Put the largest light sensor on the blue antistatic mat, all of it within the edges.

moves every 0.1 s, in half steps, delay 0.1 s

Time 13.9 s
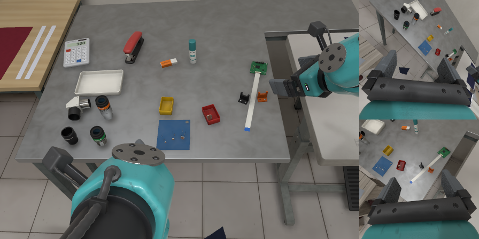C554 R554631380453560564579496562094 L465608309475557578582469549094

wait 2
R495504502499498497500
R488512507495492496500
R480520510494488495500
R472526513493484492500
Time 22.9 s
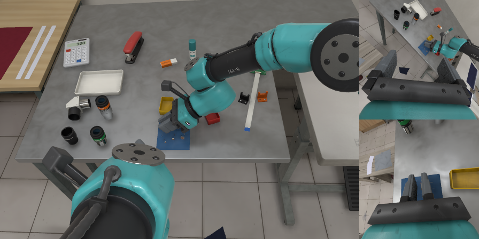C554 R471676378419558490498514599014 L465608309475557578582469549094

R513438500500500500540
R531432499500500500539
R546434502500500500540
R552438502500500500540
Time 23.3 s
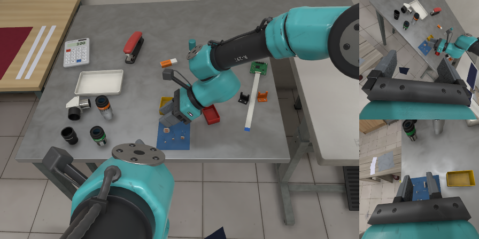C554 R476663378419558491499514599042 L465608309475557578582469549094

R548444501500500500540
R538458500500500500538
R522474499
R509490500
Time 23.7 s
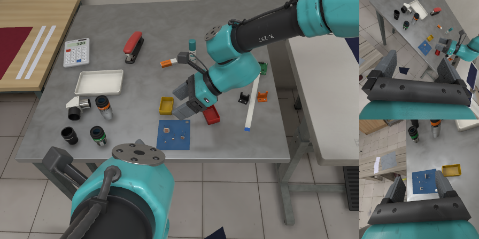C554 R485652378419558491499514599078 L465608309475557578582469549094

hold
hold
R500500500
hold
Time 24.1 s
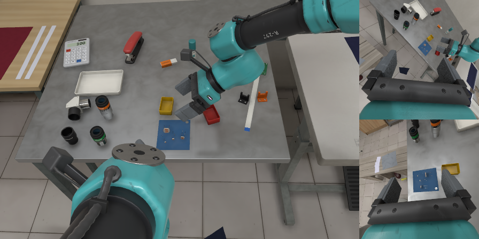C554 R486651378419558491499514599094 L465608309475557578582469549094

hold
hold
hold
hold
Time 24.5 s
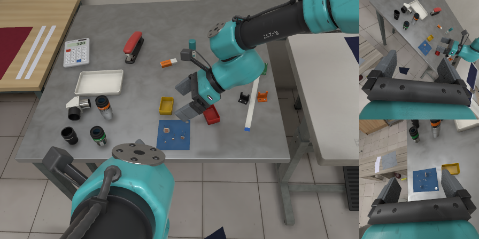C554 R486651378419558491499514599094 L465608309475557578582469549094

hold
hold
hold
hold
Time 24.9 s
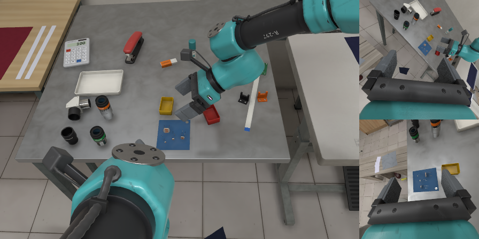C554 R486651378419558491499514599094 L465608309475557578582469549094

done
